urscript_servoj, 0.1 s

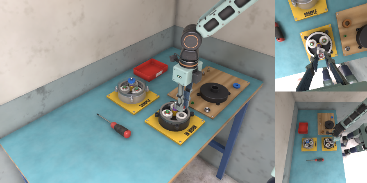R joints 14 29 30 114 -22 43 30, 462 85 977, 0 0 -100, 0 -100 0, 25. Torso joints 417. Base. Camera 83 720 1583, 56 -57 -60, -72 -70 -1
servoj([0.2390, 0.5079, 0.5311, 1.9845, -0.3769, 0.7485, 0.5161])
rq_move(209)
set_torso([0.417])
set_base([0.000, 0.000, 0.0000])

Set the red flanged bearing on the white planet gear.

servoj([0.2246, 0.5333, 0.5134, 1.9918, -0.3948, 0.7141, 0.5307])
rq_move(255)
set_base([0.000, 0.000, 0.0001])
